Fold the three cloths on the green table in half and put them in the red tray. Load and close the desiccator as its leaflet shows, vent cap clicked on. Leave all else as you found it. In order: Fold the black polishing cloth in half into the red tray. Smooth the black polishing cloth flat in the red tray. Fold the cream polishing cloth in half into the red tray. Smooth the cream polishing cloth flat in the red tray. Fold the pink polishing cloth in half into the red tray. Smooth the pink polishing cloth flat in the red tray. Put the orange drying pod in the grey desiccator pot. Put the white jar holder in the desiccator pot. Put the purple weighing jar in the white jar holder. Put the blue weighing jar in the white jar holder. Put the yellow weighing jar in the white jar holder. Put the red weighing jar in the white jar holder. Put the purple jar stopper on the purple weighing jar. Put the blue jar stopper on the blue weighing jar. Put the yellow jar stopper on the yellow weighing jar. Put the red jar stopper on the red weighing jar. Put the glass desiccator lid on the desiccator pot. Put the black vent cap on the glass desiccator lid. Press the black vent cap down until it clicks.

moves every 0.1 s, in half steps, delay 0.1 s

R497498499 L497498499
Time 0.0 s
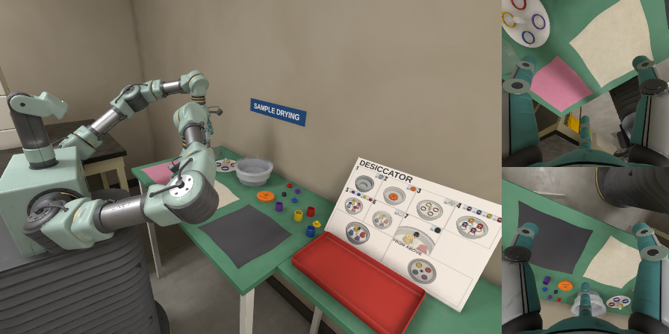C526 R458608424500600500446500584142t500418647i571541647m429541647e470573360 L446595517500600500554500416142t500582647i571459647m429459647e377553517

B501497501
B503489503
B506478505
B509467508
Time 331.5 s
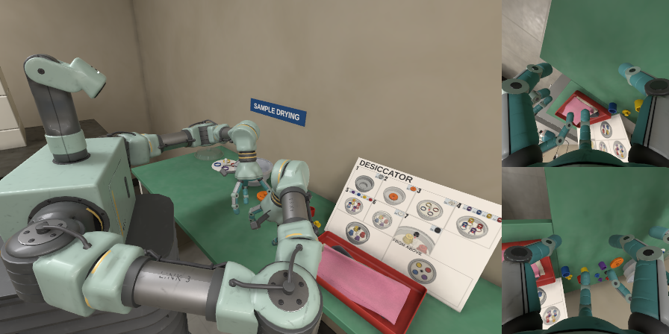C526 R518622395489592538476460589081t500452647i541524647m458524647e513582306 L504621421509594467475534591108t500563647i554469647m447469647e455583493

B492516454
B490520444
B488524435
B488527428
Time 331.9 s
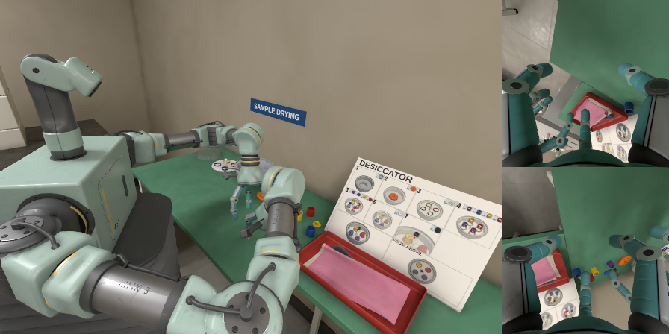C526 R515622385494592539488461591081t500452647i541524647m458524647e500582298 L504621412504594466488534593108t500563647i554469647m447469647e465583491

B487528423
B487529419
B486530416
B486530416
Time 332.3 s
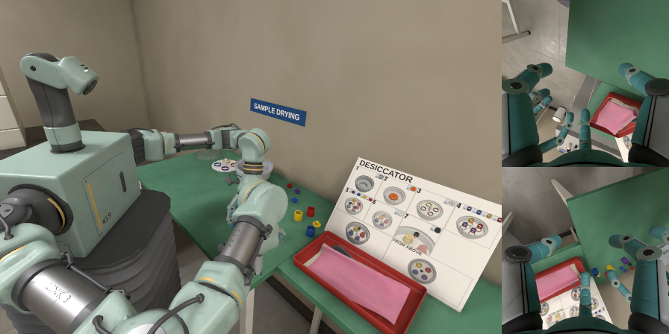C526 R508622369503592539508461592081t500452647i541524647m458524647e474582288 L503621398497594466509534594108t500563647i554469647m447469647e481583483

B486530418
B487528423
B488526428
B489523435
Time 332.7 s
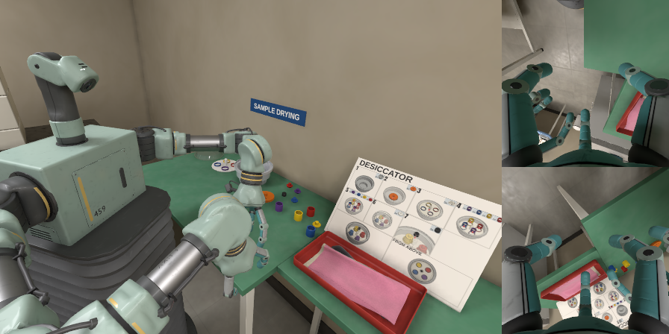C526 R496622354512592538529461587081t500452647i541524647m458524647e444582283 L498621384489594468530534589108t500563647i554469647m447469647e497583472

B490521443
B492517453
B494513465
B496508477
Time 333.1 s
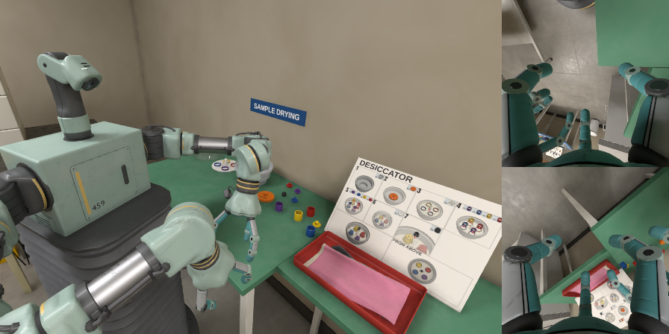C526 R487622346518592535542461582081t500452647i541524647m458524647e423582284 L494621375484594470543534584108t500563647i554469647m447469647e506583461

B498504489
hold
hold
hold
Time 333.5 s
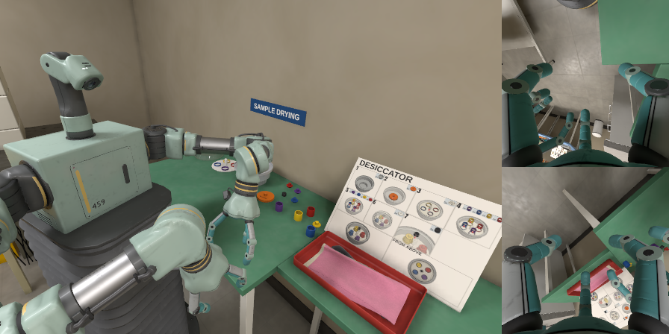C526 R485622345519592535544461580081t500452647i541524647m458524647e418582285 L493621373484594470546534582108t500563647i554469647m447469647e508583458

hold
hold
L499498507500498500500t500494500i496503500m505503500
L502500515502496499500t500488500i491505500m510506500
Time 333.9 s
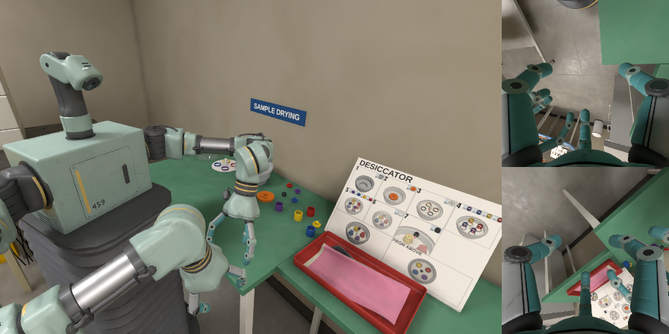C526 R485622345519592535544461581081t500452647i541524647m458524647e418582284 L493621373484594470546534582108t500562647i554469647m447469647e508583458

L506502531503492501500
L508502546504490500500t500492500i491505500m510506500
L512504567506486499500t500496500i490506500m510506500
L515504581508482498500t500496500i490506500m510506500
